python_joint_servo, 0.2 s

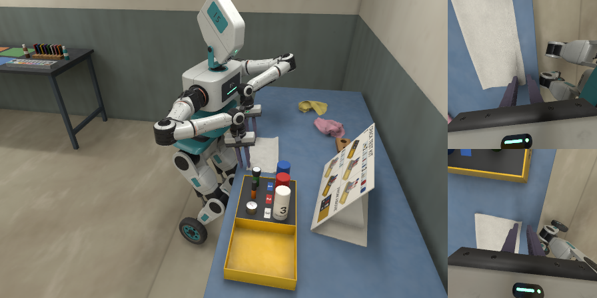R joints 105 76 -103 135 -92 80 -49, 356 -270 24, 16 9 -98, -94 -30 -18, 24. L joints 106 4 -97 123 -89 82 46, 281 -22 24, 18 2 -98, -94 -30 -18, 24. Torso joints 280. Base. Camera 813 -1298 888, -40 72 -57, 88 48 -1
right.servo_j([1.828, 1.331, -1.790, 2.358, -1.598, 1.392, -0.854])
right.gripper.move(0.024)
left.servo_j([1.847, 0.068, -1.701, 2.147, -1.548, 1.432, 0.806])
left.gripper.move(0.024)
torso.move(0.280)
base.move(0.000, 0.000, 0.000)

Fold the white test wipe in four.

right.servo_j([1.842, 1.301, -1.778, 2.328, -1.527, 1.456, -0.858])
left.servo_j([1.830, 0.090, -1.666, 2.137, -1.494, 1.424, 0.774])
